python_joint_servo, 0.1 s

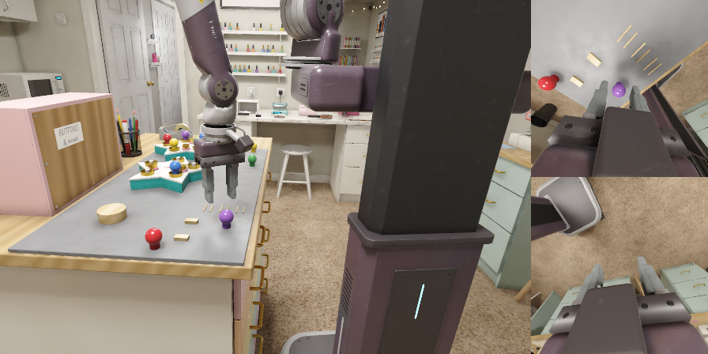R joints 13 21 36 112 0 11 -90, 348 -258 178, 0 0 -100, 98 -22 0, 63. L joints 114 32 51 111 -3 -15 -87, -24 384 80, 1 1 -100, 41 -91 0, 41. Torso joints 871. Base. Camera -646 351 348, 93 -10 -35, -10 -100 2
right.servo_j([0.236, 0.367, 0.627, 1.949, -0.006, 0.200, -1.578])
right.gripper.move(0.063)
left.servo_j([1.990, 0.555, 0.895, 1.946, -0.047, -0.256, -1.521])
left.gripper.move(0.041)
torso.move(0.871)
base.move(0.000, 0.000, 0.000)

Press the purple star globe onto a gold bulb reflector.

right.servo_j([0.235, 0.368, 0.627, 1.948, -0.009, 0.199, -1.575])
left.servo_j([2.087, 0.570, 0.907, 1.933, -0.005, -0.272, -1.660])
